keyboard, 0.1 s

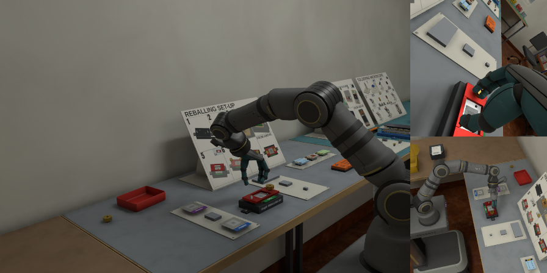R 131 412 1150, 0 100 0, 89 0 46, 38, tips 12 14 104, 18 65 106, 3 65 105. Base. Camera 487, -1 23 97, 100 5 0

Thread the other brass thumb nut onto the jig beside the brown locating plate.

> a22 r1 s6 q11
